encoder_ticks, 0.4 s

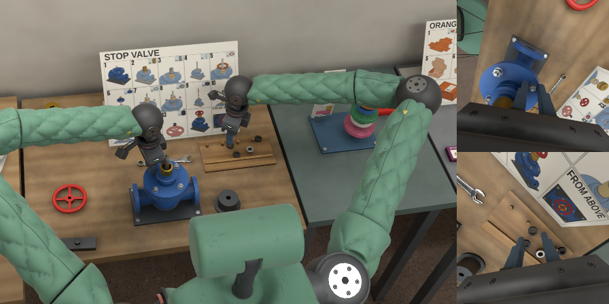R joints 112 45 -124 110 -81 68 5, 737 -229 840, 0 1 -100, 80 -60 0, 33. L joints 117 36 -116 123 -76 67 -2, 616 56 926, 1 -7 -100, 99 15 0, 20. Torso joints 551. Base. Camera -459 309 2437, 56 -25 -79, -29 -95 10
3327,2565,635,3300,1127,2820,2107,33,3382,2454,726,3449,1178,2807,2030,20,551,0,0,2048

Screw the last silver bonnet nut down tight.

3327,2564,634,3300,1126,2819,2107,33,3383,2455,724,3450,1176,2804,1979,6,552,0,0,2048
